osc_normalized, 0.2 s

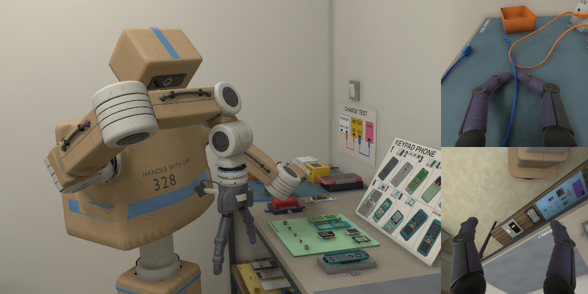R 368 -178 187, 0 0 -100, 0 100 0, 126, tips 0 -74 146, 0 74 147. L 41 732 12, -62 64 -45, 72 70 0, 10, tips 0 13 146, 0 -13 146. Base. Camera 781 -897 581, -51 84 -21, 86 51 -5

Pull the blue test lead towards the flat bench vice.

[0.000, 0.000, 0.000, 0.000, 0.000, 0.000, -1.00, 0.000, 0.000, 0.000, 0.000, 0.000, 0.000, 0.002, 0.002, -0.001, 0.000, 0.000, 0.000, 0.98, 0.000, -0.025, 0.001, 0.000, 0.024, 0.001, 0.000, 0.000, 0.000]
